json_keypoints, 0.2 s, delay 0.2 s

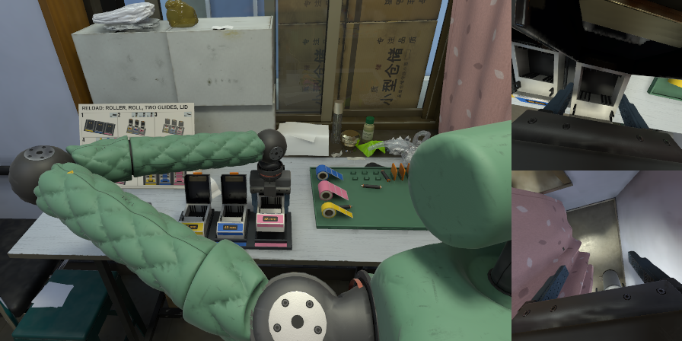R 755 -519 277, 0 0 -100, 0 -100 0, 110. L 553 295 77, 0 0 -100, 0 -100 0, 78. Base. Camera -219 263 726, 83 8 -56, 6 -100 -4
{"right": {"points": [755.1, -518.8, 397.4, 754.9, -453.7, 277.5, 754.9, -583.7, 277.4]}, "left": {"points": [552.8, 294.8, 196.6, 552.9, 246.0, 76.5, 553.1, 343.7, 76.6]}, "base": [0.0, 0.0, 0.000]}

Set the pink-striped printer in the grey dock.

{"right": {"points": [755.3, -519.4, 397.1, 755.0, -454.1, 277.3, 755.0, -584.1, 277.0]}, "left": {"points": [552.7, 294.6, 194.4, 552.7, 250.8, 74.3, 552.9, 338.5, 74.4]}}
